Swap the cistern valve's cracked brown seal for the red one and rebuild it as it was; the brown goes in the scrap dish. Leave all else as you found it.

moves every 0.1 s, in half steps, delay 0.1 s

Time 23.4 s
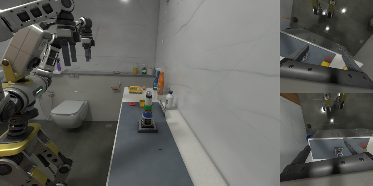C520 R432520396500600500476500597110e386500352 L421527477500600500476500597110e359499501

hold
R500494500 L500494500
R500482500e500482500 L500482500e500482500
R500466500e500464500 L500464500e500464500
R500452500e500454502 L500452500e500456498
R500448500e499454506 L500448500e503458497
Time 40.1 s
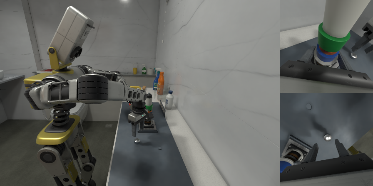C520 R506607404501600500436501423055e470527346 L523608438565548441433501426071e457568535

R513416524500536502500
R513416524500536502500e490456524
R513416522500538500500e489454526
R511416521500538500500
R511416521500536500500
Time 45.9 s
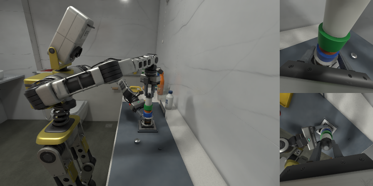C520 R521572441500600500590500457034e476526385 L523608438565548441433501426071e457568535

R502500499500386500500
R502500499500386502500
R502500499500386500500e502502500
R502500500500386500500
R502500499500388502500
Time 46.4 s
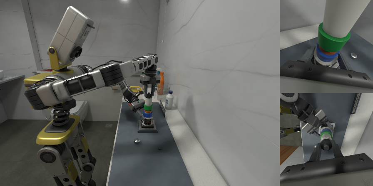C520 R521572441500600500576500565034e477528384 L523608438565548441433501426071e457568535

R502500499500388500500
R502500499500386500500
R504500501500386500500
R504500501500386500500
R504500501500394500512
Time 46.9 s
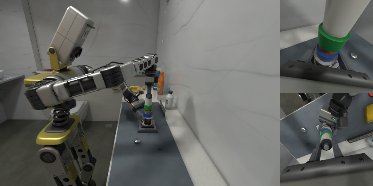C520 R521572440500600500493500600034e478530384 L523608438565548441433501426071e457568535

R504500501500432500500
hold
hold
R502504499500508500500
R502504499500546500500
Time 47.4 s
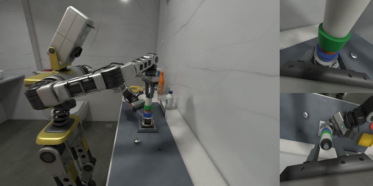C520 R521572441500600500454500589046e478531384 L523608438565548441433501426071e457568535

R502502499500588500500
R502502500500610500500e498488501
R504502501500614502500
R504502501500614502500
R502502500500612500500
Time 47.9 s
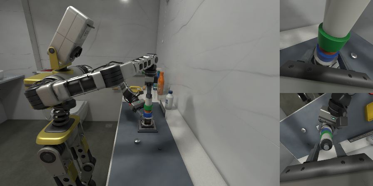C520 R521572441500600500536500593046e477529385 L523608438565548441433501426071e457568535

R502502499500612500500
R504500499500614500500
R504500501500614500500
R502502500500614500500
R502502499500614500500e494486499
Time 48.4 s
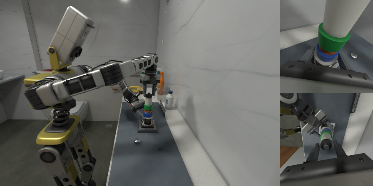C520 R521572441500600500599500516046e477527385 L523608438565548441433501426071e457568535

R504502499500614500500
R504502501500612500500
R502502500500612500500
R502502500500614500500
R504502499500614500500
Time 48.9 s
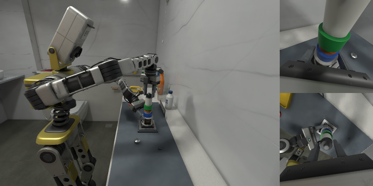C520 R521572440500600500554500416046e476524385 L523608438565548441433501426071e457568535

R504502501500614500500
R502502499500614500500
R502502500500612500500
R504502499500612500500e493484504
R504502501500614500500
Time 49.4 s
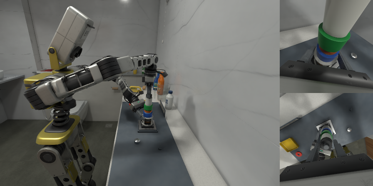C520 R521572441500600500465500406046e474521386 L523608438565548441433501426071e457568535

R502500500500614500500
R502502500500612500500
R504502499500612500500
R504502499502614500500
R502502499502606500500
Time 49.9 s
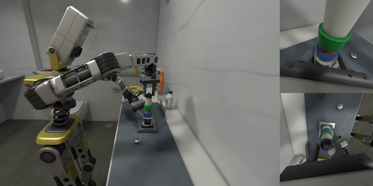C520 R521572440501600500401501484046e473518387 L523608438565548441433501426071e457568535

R502502500500566502500
R502502500500526502500
hold
R504502499500500500478
hold
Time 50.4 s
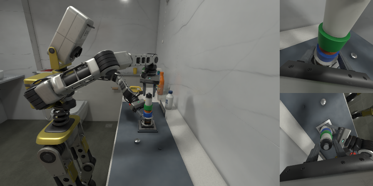C520 R521572440500600500403500525041e472517387 L523608438565548441433501426071e457568535

hold
hold
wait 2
R502502500500452500500
R502502500500406500500
R502502500500388500500
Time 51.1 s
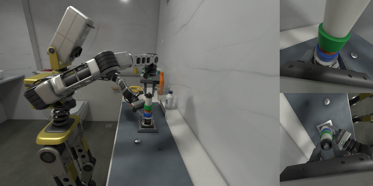C520 R521572440500600500400500491034e473518387 L523608438565548441433501426071e457568535

R502502500500388500500
R502502500500386500500
R502502500500386500500e503506497
R502502500500386500500
R502502500500386500500
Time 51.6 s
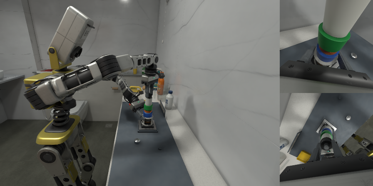C520 R521572440500600500457500410034e474521386 L523608438565548441433501426071e457568535

R502502500500386500500
R502502500500386500500
R502502500500386500500
R502502500500388500500
R502502500500388500500
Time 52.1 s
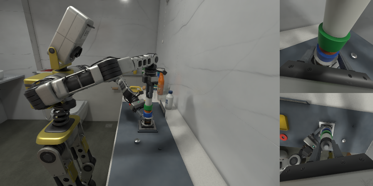C520 R521572440500600500557500418034e476524385 L523608438565548441433501426071e457568535

R502502500500386502500
R502502500500386502500
R502502500500386500500
R502502499500386500500
R502502499500386502500
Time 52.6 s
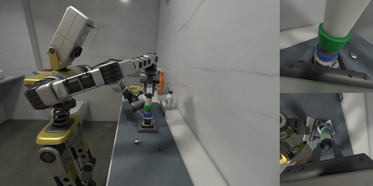C520 R521572441501600500600499508034e477527384 L523608438565548441433501426071e457568535

R502502499500386502500
R502502500500386500500e502502500
R502502500500388500500
R502502500500388502500
R502502500500386502500
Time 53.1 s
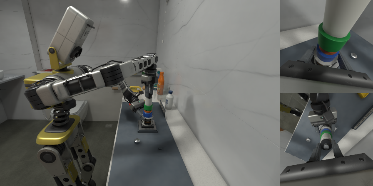C520 R521571440500600500544500590034e477529384 L523608438565548441433501426071e457568535

R504502501500386500500
R504502501500386500500
R504502501500394500512
R504502501500432500500
hold
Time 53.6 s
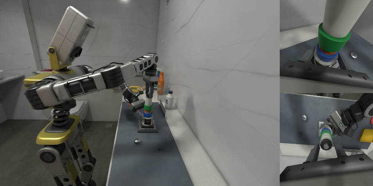C520 R521571441500600500455500589046e478530384 L523608438565548441433501426071e457568535

R502502499
R502502499500508500500
R502502499500546500500
R504502501500588500500
R504502501500610502500
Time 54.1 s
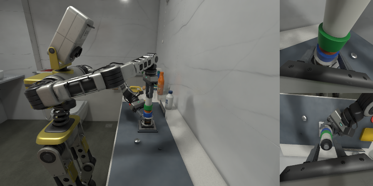C520 R521571440501600500485500599046e478530384 L523608438565548441433501426071e457568535

R502502500500614502500e495488503
R502502499500614500500
R504500499500612500500
R504502499500612500500
R504502501500614500500
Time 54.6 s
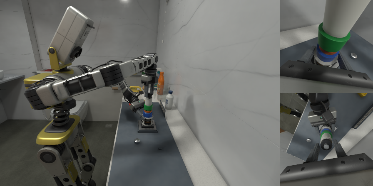C520 R521571440500600500578500563046e477528385 L523608438565548441433501426071e457568535

R502502500500614500500
R502502499500614500500
R502502499500614500500
R504502501500614500500
R504502501500612500500
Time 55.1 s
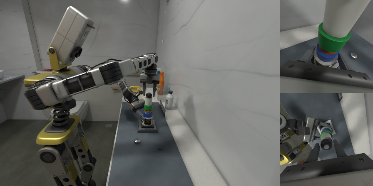C520 R521572441500600499589500454046e476526385 L523608438565548441433501426071e457568535

R502502500502612500500e496484501
R502502499502614500500
R502500499500614500500
R504502501500612500500
R504502501500612500500
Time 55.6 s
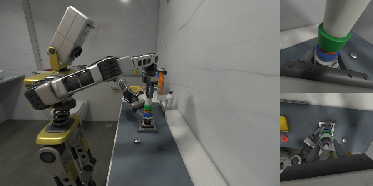C520 R521571440500600500516500401046e475523385 L523608438565548441433501426071e457568535

R502502500500614502500
R502502500500614502500
R504502501500614500500
R504502499500614500500
R502502499500612500500
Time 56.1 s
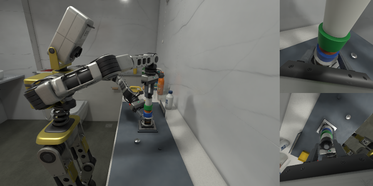C520 R521571440500600500422500437046e474520386 L523608438565548441433501426071e457568535

R502502500500612500500
R502502500500614500500e490482508
R504502499500606500500
R504500499500566500500
R502502500500524502500
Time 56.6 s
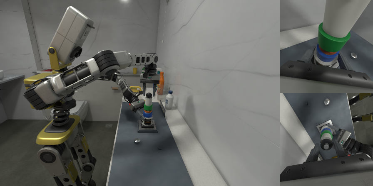C520 R521571440501600500402501522046e472517388 L523608438565548441433501426071e457568535

hold
R504502501500500500478
R504502499
hold
hold
hold
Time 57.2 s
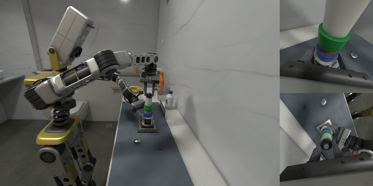C520 R521571441500600500403500524034e472517388 L523608438565548441433501426071e457568535

hold
R502502499500454500500
R502502499500408500500
R502502499500388502500
R502502499500386502500
R502502499500386500500
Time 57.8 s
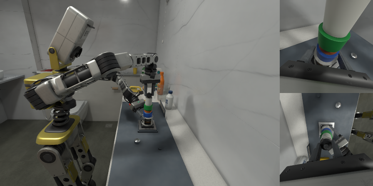C520 R521571441500600500418500443034e473519386 L523608438565548441433501426071e457568535

R502502499500388502500
R502502499500388502500
R504502501500386500500
R504502501500386500500
R504502501500386500500
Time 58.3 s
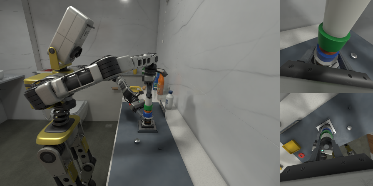C520 R521571440500600500498500400034e475523385 L523608438565548441433501426071e457568535

R504502501500386500500
R504502501500386500500
R504502501500386500500e502502500
R504502501500386500500
R504502501500386500500
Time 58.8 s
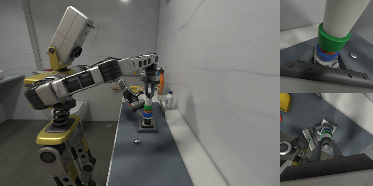C520 R521571440500600500590500457034e476525385 L523608438565548441433501426071e457568535

R504502501500388500500
R502502500500388500500
R502502500500386500500
R502502500500386500500
R502502500500386500500
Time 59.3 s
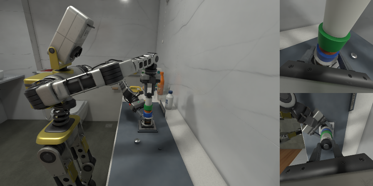C520 R521571440500600500588500547034e477527385 L523608438565548441433501426071e457568535

R502502500500386500500
R502502500500386500500
R502502500500386500500
R502502500500386500500
R502502500502386500500
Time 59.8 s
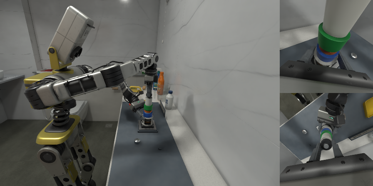C520 R521571440500600499503501600034e477529385 L523608438565548441433501426071e457568535

R502502500502394500512
R502502500502432500500
hold
R502502500502496500500
hold
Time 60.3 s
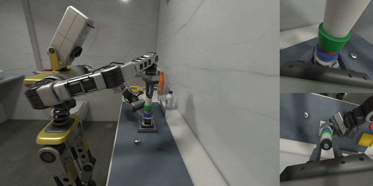C520 R521571440500600500454501589034e478530385 L523608438565548441433501426071e457568535

hold
hold
hold
R504502499500508500500
R504502499500546500500
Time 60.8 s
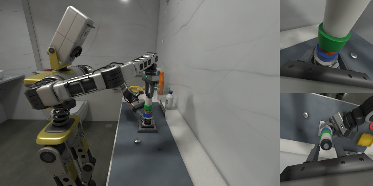C520 R521571440500600500455500590046e478530384 L523608438565548441433501426071e457568535

R502502499500588500500
R502502500500610500500e496488501
R504502501500614500500
R504500501500614500500
R502502499500614500500
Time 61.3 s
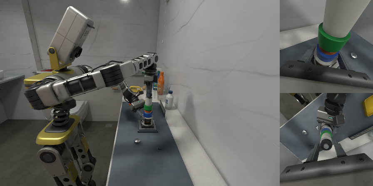C520 R521571440501600500546500589046e477528385 L523608438565548441433501426071e457568535

R502502500502612500500
R504502499502612500500
R504502499500614500500
R502502500500614500500
R502502500500614500500
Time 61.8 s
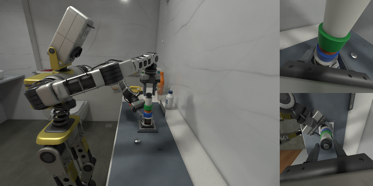C520 R521571441500600500600500505046e476527385 L523608438565548441433501426071e457568535

R504502499500614500500e495486503
R504502501502612500500
R504500501502612500500
R502502499500614502500
R502502500500614502500
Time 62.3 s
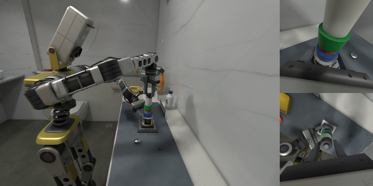C520 R521571440500600500554500416046e475524385 L523608438565548441433501426071e457568535

R502502500500614500500
R502502500500606500500
R504502499500566500500
R504502501500524500500
hold
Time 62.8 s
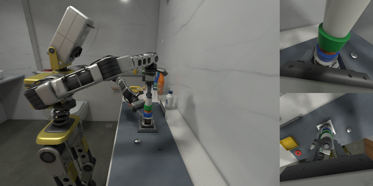C520 R521571441500600500486500401046e475522385 L523608438565548441433501426071e457568535

R502502500500500500478
hold
hold
hold
R504502499500492502500
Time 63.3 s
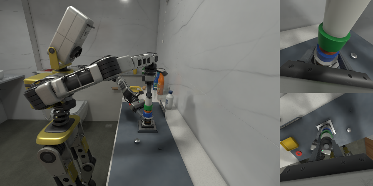C520 R521571440500600500486500401034e475522385 L523608438565548441433501426071e457568535

R504502499500454502500
R504502499500412500500
R504502501500390500500
R504502501500386500500
R504502501500386500500
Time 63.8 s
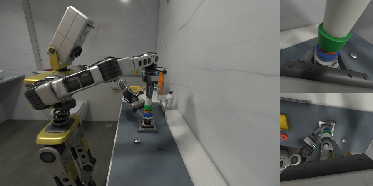C520 R521571440500600500557500418034e476525385 L523608438565548441433501426071e457568535

R504502501500386500500e500502500
R504502501500386500500
R504502501500386500500
R504502501500386500500
R504502501500386500500
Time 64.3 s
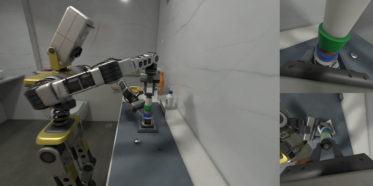C520 R521571440500600500600500508034e476526385 L523608438565548441433501426071e457568535

R502502500500386500500
R502502500500388500500
R502502500500388500500
R502502500500386500500
R502502500500386500500
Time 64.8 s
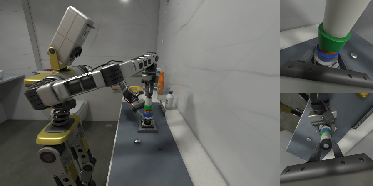C520 R521570440500600500543500590034e477529385 L523608438565548441433501426071e457568535

R502502500500386500500
R502502500500386500500
R502500500500394502500
R502496500500432502500
R502494500
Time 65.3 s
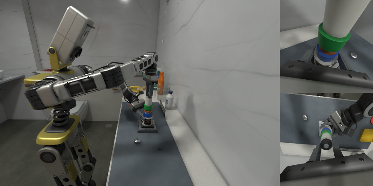C520 R521570441500600500454500589034e478530385 L523608438565548441433501426071e457568535

R502496500
hold
hold
R502474499
R503448497
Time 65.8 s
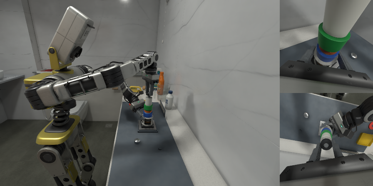C520 R521567440500600500454500589034e477529386 L523608438565548441433501426071e457568535

R504438483500506500500
R507446463500512500500
R510466428500524500500
R509490405500534500500e499488413
R510512402500538500500
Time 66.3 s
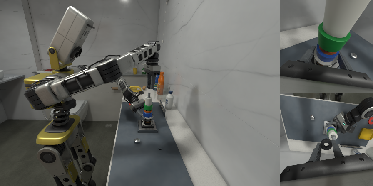C520 R522556427501600500469500595034e475523376 L523608438565548441433501426071e457568535

R509524414500538502500
R508542434500538502500
R506556452500538500500
R506568468500538500500
R505574479500538502500
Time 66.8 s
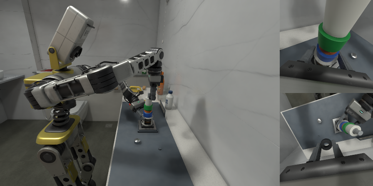C520 R523567410501600500505500600034e475528359 L523608438565548441433501426071e457568535

R504578483500538502500
R502580482500538500500
R503580480500538500500
R505578481500538500500
R504578483500538500500
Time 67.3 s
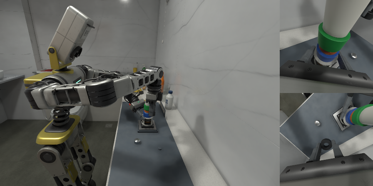C520 R523588405500600500539500592034e475538352 L523608438565548441433501426071e457568535

R504578483500538500500e496524483
R502580482500536500500e498526485
R505578481500536500500
R504586483502534500500
R503592486502530500500
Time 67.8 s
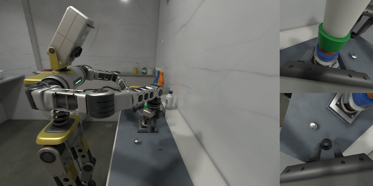C520 R524609400500600500568500574034e475546348 L523608438565548441433501426071e457568535

R502588490500518500500
R503574497
R502552500
R502532500500500500500
R502516500
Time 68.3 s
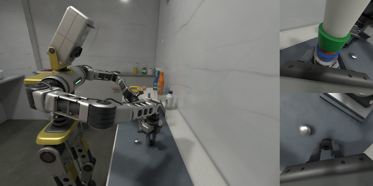C520 R524626399500600500574500568034e475554349 L523608438565548441433501426071e457568535

hold
R502504500
hold
L500526502
L500512502
R502504500500500500522 L500496502
L500478502
L500462500
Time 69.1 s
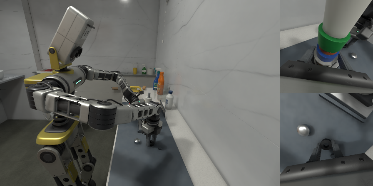C520 R524627399500600500574500568056e475555349 L523607438564550442433501426071e457565535

L498456500
R500496500 L498456500e503466503
R500474500 L500454500e504464501
R500448502500502500500 L500448500e501462504
R496428507503508503500 L500430500e501450502
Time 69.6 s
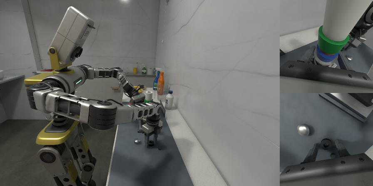C520 R524623399500600500574500568056e475552348 L522595438564550442433501426071e458556536

R490426514509516506520 L500412500
R487448519512524509500 L500398500
R484476525514530512500 L500392500e494434499
R485490527516530510500 L500390500e490430498
R485490527516530508500 L500394500e489434495
